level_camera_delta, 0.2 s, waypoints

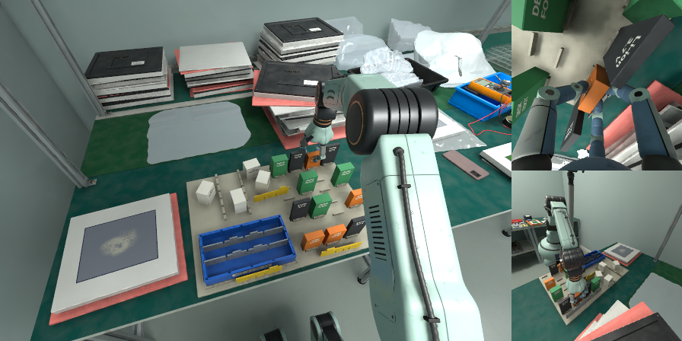R 215 614 610, -1 100 -1, -27 0 96, 22, tips 0 -22 146, 14 10 146, -15 10 146. Base. Camera 1437, 0 75 66, 100 0 0

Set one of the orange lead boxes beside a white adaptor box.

R500487500495500499484t500508497i496495498m504495498 B500500500
